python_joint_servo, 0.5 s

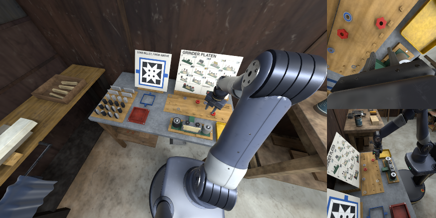R joints 5 35 92 0 54 30, 493 -37 110, -1 0 -100, -57 -82 0, 36. Torso joints 467. Base. Camera 12 170 703, 57 13 -81, 22 -97 0
arm.servo_j([0.088, 0.609, 1.599, 0.002, 0.941, 0.523])
arm.gripper.move(0.036)
torso.move(0.467)
base.move(0.000, 0.000, 0.000)

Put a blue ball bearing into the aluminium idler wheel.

arm.servo_j([0.069, 0.912, 1.151, -0.002, 1.075, 0.259])
